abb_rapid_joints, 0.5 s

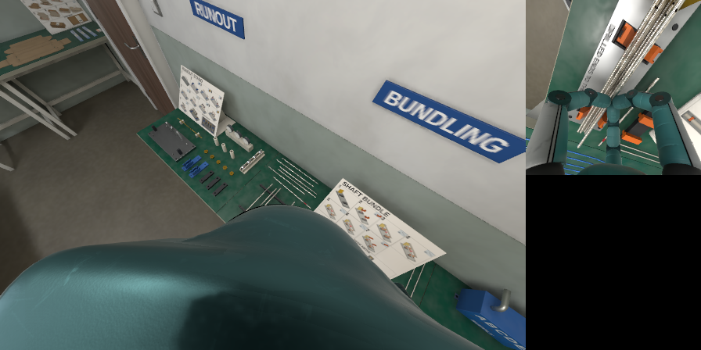R joints 83 20 58 -33 -100 -56, 65 -362 842, 0 0 -100, 90 -44 0, 2, tips 0 -13 136, 7 4 137, -6 3 137. Torso joints 838. Base. Camera 92 17 1714, 46 13 -88, 27 -96 0
MoveAbsJ [83.2,19.7,58.0,-33.0,-100.5,-56.3], vmax, fine, tool0;
g_MoveTo 2.3;
Set_thumb [0.0,-13.3,135.9];
Set_index [7.0,4.1,136.6];
Set_middle [-6.0,3.5,137.0];
Set_torso [838.0];
Set_base [0.0,0.0,0.0];

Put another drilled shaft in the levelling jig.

MoveAbsJ [83.2,20.4,54.3,-32.6,-98.1,-54.2], vmax, fine, tool0;
g_MoveTo 0.0;
Set_thumb [0.0,-9.8,133.8];
Set_index [2.9,2.0,133.5];
Set_middle [-1.3,0.6,132.8];
Set_base [0.2,0.0,0.0];
